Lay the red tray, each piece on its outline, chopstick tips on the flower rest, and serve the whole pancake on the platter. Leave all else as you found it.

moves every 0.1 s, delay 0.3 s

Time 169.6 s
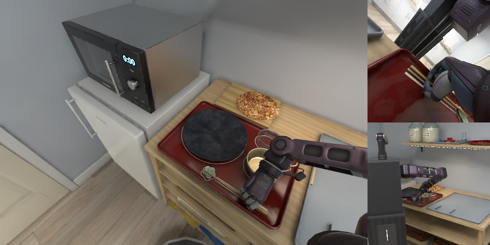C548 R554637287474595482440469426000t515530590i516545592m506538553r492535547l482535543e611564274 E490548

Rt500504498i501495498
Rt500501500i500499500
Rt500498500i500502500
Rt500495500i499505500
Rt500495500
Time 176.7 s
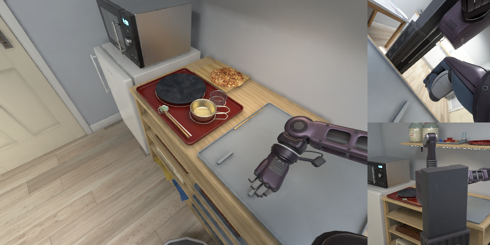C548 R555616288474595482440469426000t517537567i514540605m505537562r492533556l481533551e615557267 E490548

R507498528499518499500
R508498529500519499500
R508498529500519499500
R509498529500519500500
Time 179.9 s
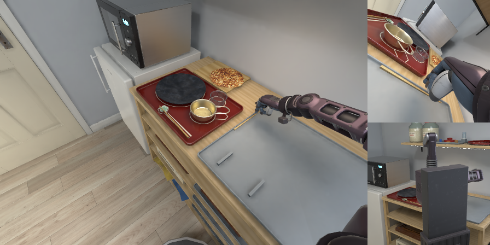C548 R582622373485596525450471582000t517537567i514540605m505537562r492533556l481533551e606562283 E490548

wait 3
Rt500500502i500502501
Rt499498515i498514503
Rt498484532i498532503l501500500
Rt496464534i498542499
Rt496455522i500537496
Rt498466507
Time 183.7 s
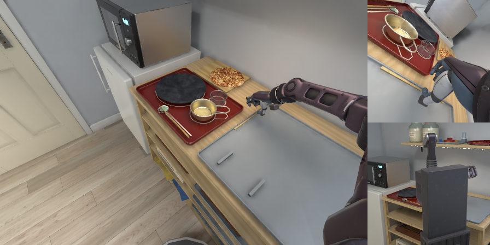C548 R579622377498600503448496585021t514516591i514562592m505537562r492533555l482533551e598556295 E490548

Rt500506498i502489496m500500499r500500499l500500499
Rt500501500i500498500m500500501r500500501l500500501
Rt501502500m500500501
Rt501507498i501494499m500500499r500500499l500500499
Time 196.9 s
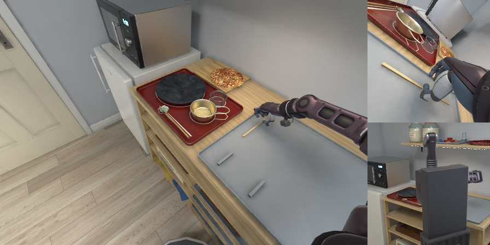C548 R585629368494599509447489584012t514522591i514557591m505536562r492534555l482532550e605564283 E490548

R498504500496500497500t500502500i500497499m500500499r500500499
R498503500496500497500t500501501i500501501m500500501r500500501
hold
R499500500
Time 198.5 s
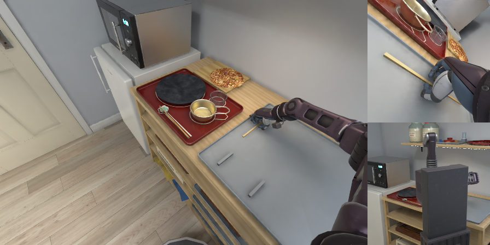C548 R585639369500600501447499585008t514525591i515554591m505536562r492534556l483533550e600569289 E490548

hold
Ri500496501
R499501499t500501500i500496501
Rt500501500i500496501
Rt500503500i500496500
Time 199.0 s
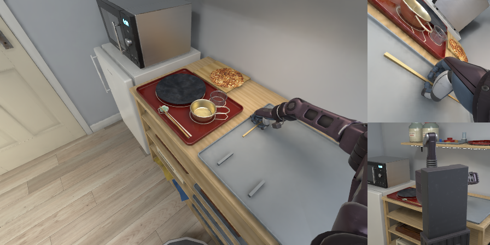C548 R585639369500600501447499585002t514528590i515550591m505536562r492534556l483533550e600569289 E490548

Rt500504500i500496500
Rt500499500i500500501
Rt501502499i501498499m500500499r500500499
Rt501503498i501497498m500500497r500500497l500500498
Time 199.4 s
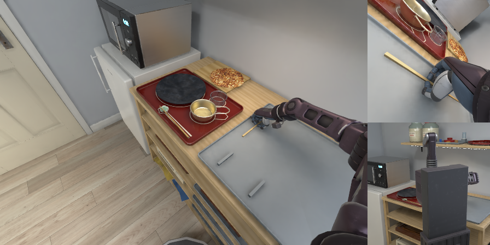C548 R585639369500600501447499585000t514530590i516545591m505536562r492534556l483533550e600569289 E490548

hold
Rt500504498i500496498m500500497
Ri500496499m500500497r500500498l500500498
Rr500500498
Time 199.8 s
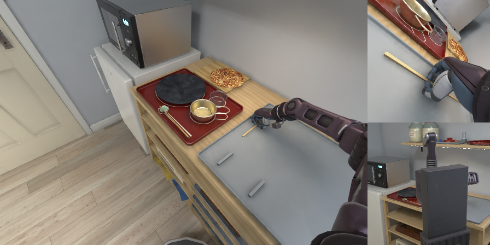C548 R585639369500600501447499585000t515530590i516545591m505536561r492534554l482533549e600569289 E490548

Rt501504499m500500497r500500498l500500498
R500497499t501506497i501495497r500500498l501501498
R500489499t501508496i501493496m500500497r500500498
R499480499r500500498l500501498
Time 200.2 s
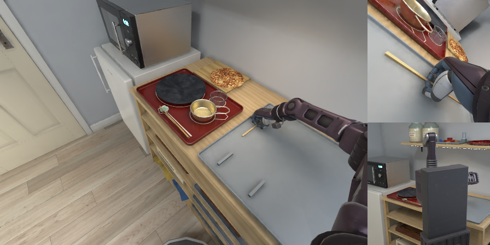C548 R585639369500600501447499585000t514530590i516545591m505536557r492533552l482533547e600569289 E490548

R499473498t502509496i502492495r500501498
R499471498m500501498
R499472499l500501499
R499475500
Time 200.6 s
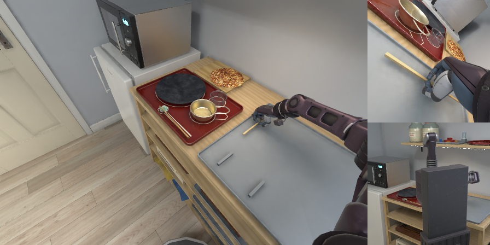C548 R585632368500600500447500585000t514530590i516544591m505536554r492534549l482534544e602565287 E490548

R499480500r500501499
R499487499
hold
hold
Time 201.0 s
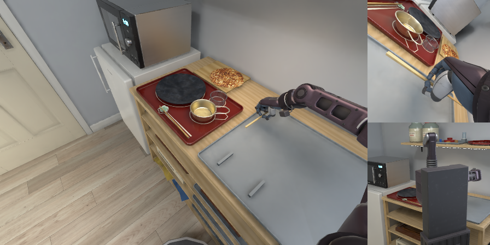C548 R585623368500600500447500585000t515530590i516545591m505537553r492534548l482535543e604562286 E490548

Rt501508496r499501499
hold
R498499498
R496498493500496500500
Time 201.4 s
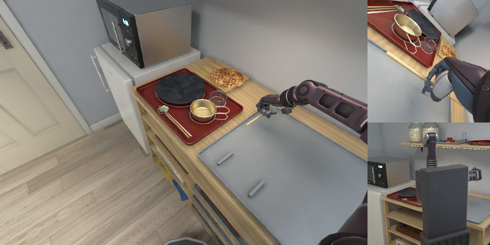C548 R585621368500600500447500585000t515530590i516545591m505537553r492535548l482535543e605561285 E490548

R494498487501492501500
R492498481501489501500
R490497477502486502500
R488496472502483502500
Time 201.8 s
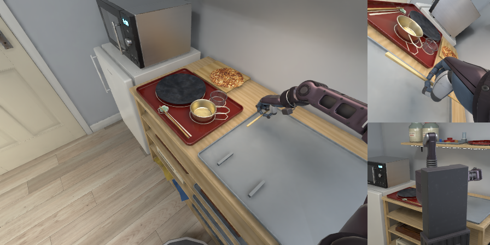C548 R584620367500600500444500583000t514530590i516545591m505537553r491536547l482535543e605561285 E490548

R487497470502482502500
R486497468502481503500
R486497469502480503500
R486499468501480503500
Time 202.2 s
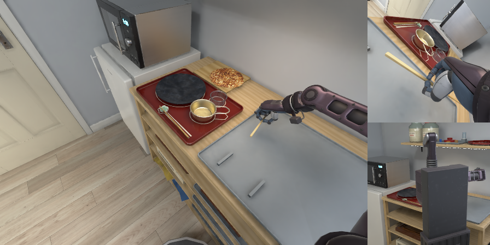C548 R580619357497600503428496569000t514530590i516545591m505537553r491536547l482535543e609560279 E490548

R486500469501480503500
R487500469501481503500
R487500469501481503500
R486500469500481503500
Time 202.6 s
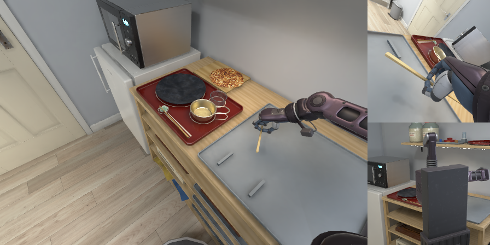C548 R575619344492600504412491546000t514530590i516545591m505537553r491536547l482535543e612559273 E490548

R486500469500480503500
R486500470500480503500
R486501470500481504500
R486501469499481504500
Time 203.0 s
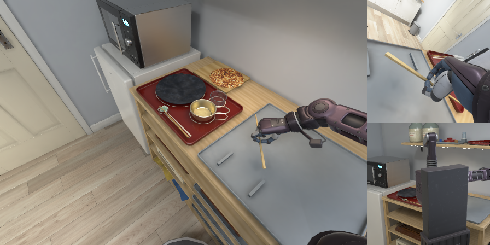C548 R569619331487599503403487520000t514530590i516545591m505537553r491536547l482535543e614557268 E490548

R487502469499481503500
R487502470499481503500
R487503470499481503500
R486503470499481503500
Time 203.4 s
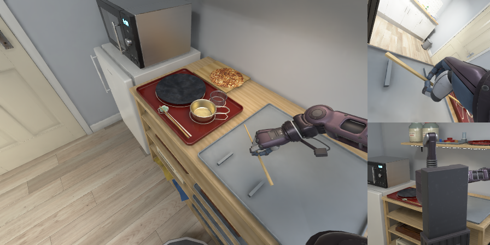C548 R563619318482598499402482492000t514530590i516545591m505537553r491536547l482535543e615557266 E490548

R487503472499481503500
R488503475499483502500
R490503478499486502500
R492502483499490502500
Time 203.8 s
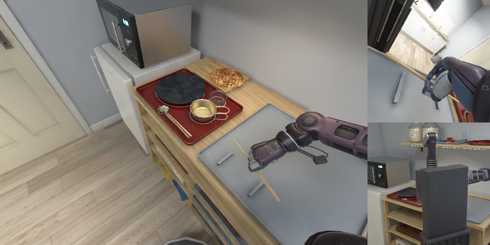C548 R558621306479597493409478466000t514530590i516545591m505537553r491536547l482535543e615557266 E490548

R494502488499492501500
R496501494
hold
hold
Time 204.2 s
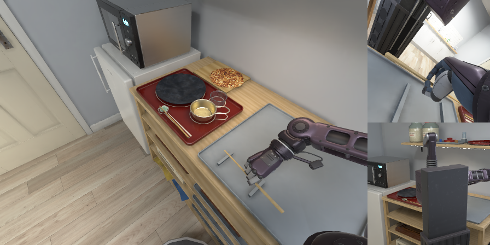C548 R555622297478597488417475450000t514530590i516545591m505537553r491536547l482535543e615558267 E490548

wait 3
R499500500
hold
hold
R499500500 B502501500
B508504500
B517509500
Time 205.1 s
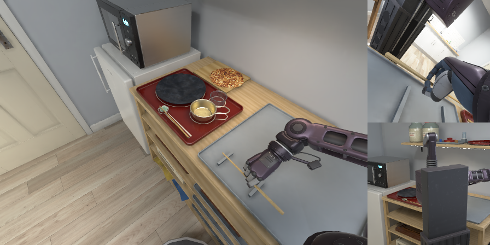C548 R554622296478597486418474448000t514530590i516545591m505537553r491536547l482535543e614559267 E490548

B526514500
B534518500
B541522500
B547525500
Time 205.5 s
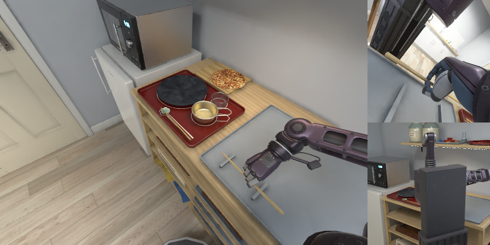C548 R554622297478597487418474448000t514530590i516545591m505537553r491536547l482535543e614559267 E490548

B552527500
B556529500
B559531500
B560532499
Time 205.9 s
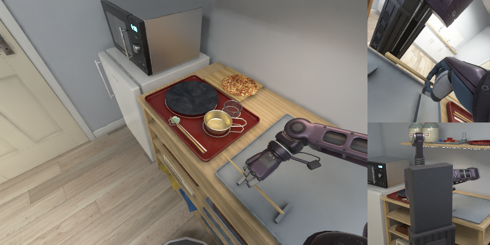C548 R554622297478597487418474448000t514530590i516545591m505537553r491536547l482535543e616559265 E490548

B559531499
B557530500
B555529500
B551527500
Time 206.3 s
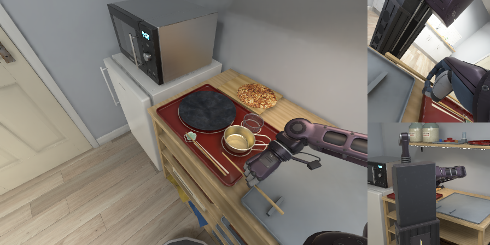C548 R554622296478597486418474448000t514530590i516545591m505537553r491536547l482535543e617559264 E490548

B545524500
B539521500
B531516500
B522512500
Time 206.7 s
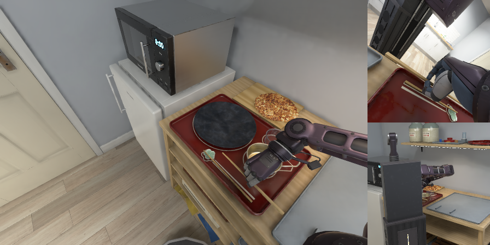C548 R554622296478597486418474448000t514530590i516545591m505537553r491536547l482535543e615559267 E490548

B514507500
hold
hold
hold
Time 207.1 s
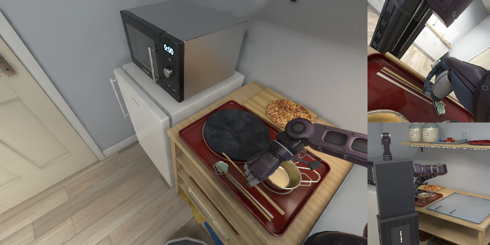C548 R555622296478597486418474449000t514530590i516545591m505537553r491536547l482535543e615559266 E490548

hold
hold
R498509501499499500500
R499517501
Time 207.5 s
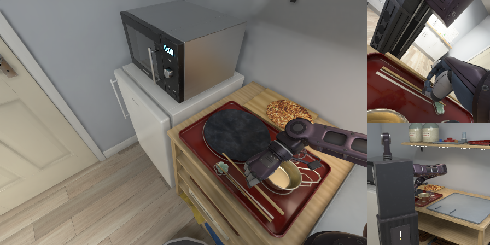C548 R554622297478597486418474448000t514530590i516545591m505537553r491536547l482535543e614559268 E490548

R500522501498498500500
R500521501498498500500
R499518501
R499514500
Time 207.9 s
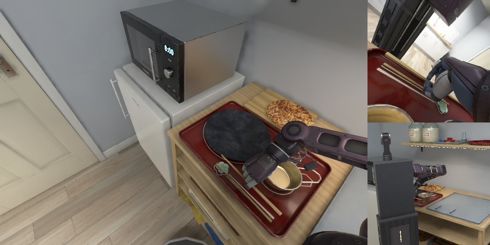C548 R554627297478596485419474448000t514530590i516545591m505537553r491536547l482535543e613561269 E490548

R499513500500500500500
R499511500
R499507500
hold
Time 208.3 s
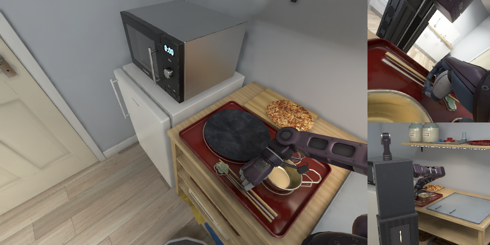C548 R554634297478596483420472447000t514530590i516545591m505537553r491536547l482535543e612565272 E490548

hold
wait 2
Rt501506497i501493496
Rt500502499i500498499
Rt500499500i500501500
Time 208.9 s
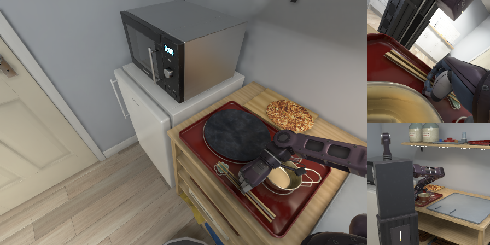C548 R554637297478596483420472447000t514530590i516545591m505537553r491536547l482535543e611567273 E490548

Rt500497500i500503500
Rt500495500i499505500
hold
Rt500499500i499505500m500499504r500499503l500499502
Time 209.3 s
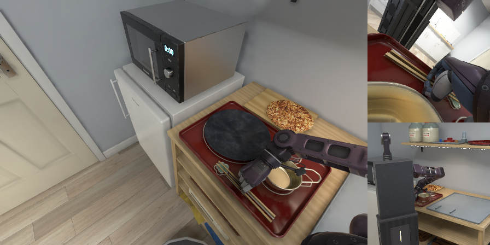C548 R554637297478596483420472447000t514530590i516545592m505537553r491536547l482535543e611567273 E490548

Rm500499506
R500498500m500498506r500499506l501498505
R500488500m500500505r500499504l500499503
R501476501m500500504r500500503l500500503
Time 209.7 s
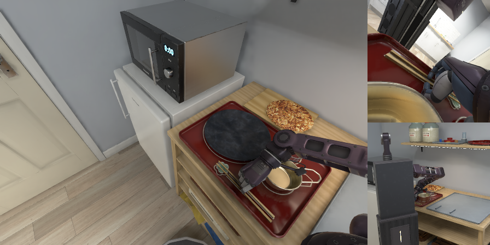C548 R554637297478596483420472447005t514526590i515550592m505537553r491536547l482535543e611567273 E490548

R501466501m500501503r500500502l500500501
R501462501l500500501
R501466501r500500502l500500501
R501475501
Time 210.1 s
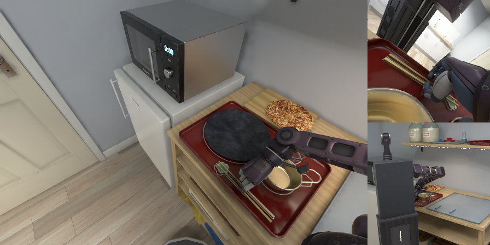C548 R555630298478596483420473447005t514527590i515552592m505536561r491534553l482534548e612563271 E490548

R500486501l501500501
Rr500499501
R499499500
hold
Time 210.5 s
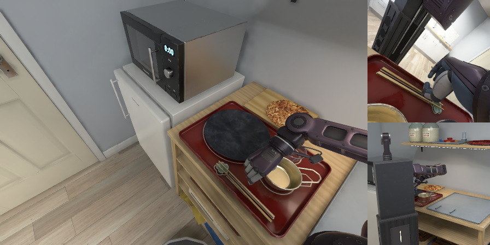C548 R555618298478596483420473447005t514527590i515552592m505536562r491534555l481533549e614559268 E490548

Rl500499501
Rt500499501i500501502m500500501
Rt501494507i499509509m499501510r500499504
Rt500481514i498521514m498508527r500502521l501498511
Rt500472513i501531510m498532540r498523542l499508531
Rt499472507i502525504m498550533r497545543l495535540
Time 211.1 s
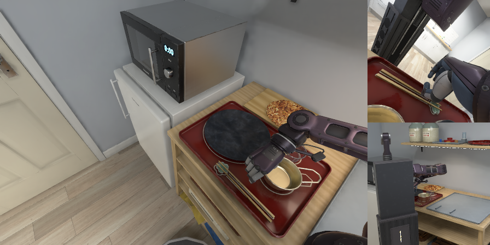C548 R555617298478596483420472447007t514525592i514555595m505536564r491533556l482532550e614559268 E490548

Rt498480500i505516499m500539518r496554525l493553526
Rt498488498i503507499m501524502r500534507l494544508
Rm500511499r501519498l498526494
Rl500511495
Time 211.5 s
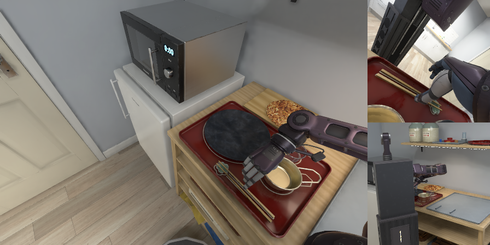C548 R555617298478596483420472447068t514497605i515585605m503572605r489561602l479549589e614559268 E490548

hold
hold
hold
B501501498
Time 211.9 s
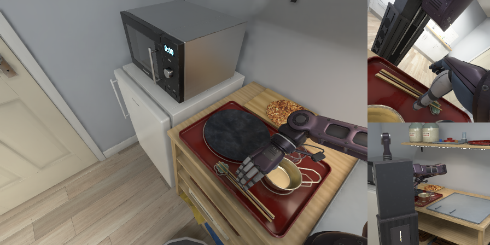C548 R555617298478596483420472447081t512489603i517589604m503589605r489589602l476587586e614559268 E490548

B505506494
B512512487
B519518479
B525524472
B530530466
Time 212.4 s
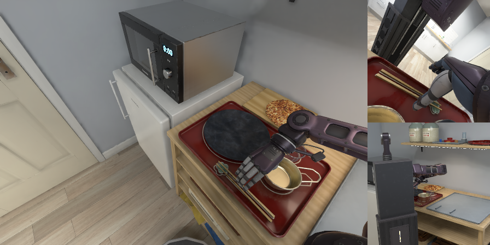C548 R555617298478596483420472447081t512489603i517589604m503589605r489590602l476588586e613559269 E490548

B535534461
B539538455
B543541451
B547544448
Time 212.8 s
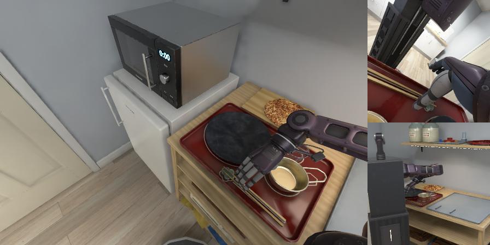C548 R555617298478596483420472447081t512489603i517589604m503589605r489590602l476588586e615559269 E490548

B549546446
B549547445
B550547444
B550547444
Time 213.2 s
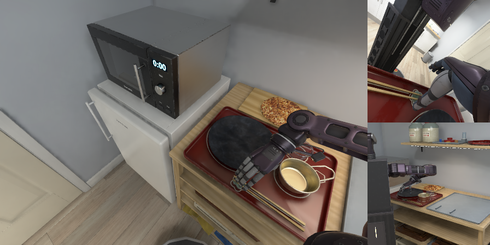C548 R555617298478596483420472447081t512489603i517589604m503589605r489590602l476588586e614559268 E490548

B549546446
B547544448
B545543450
B540539455
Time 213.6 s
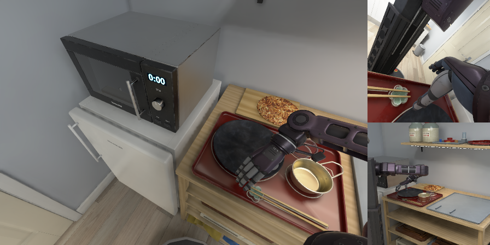C548 R556617298478596483420472447081t512489603i517589604m503589605r489590602l476588586e616559268 E490548

B536535460
B531530465
B525525471
B520520477
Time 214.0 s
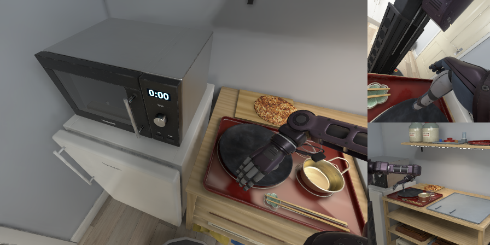C548 R556617298478596483420472447081t512489603i517589604m503589605r489590602l476588586e616559268 E490548

B514514484
B507507491
hold
hold
